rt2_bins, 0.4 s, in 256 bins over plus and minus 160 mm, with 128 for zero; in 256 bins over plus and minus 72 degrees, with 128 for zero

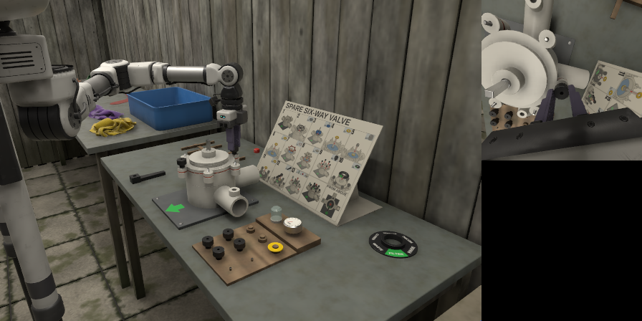R 744 -26 930, 0 0 -100, 94 33 0, 26. Base. Camera 50 -892 1310, 60 72 -37, 76 -65 -3

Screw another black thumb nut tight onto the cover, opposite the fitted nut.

0 128 128 128 128 128 43 219 128 128 128
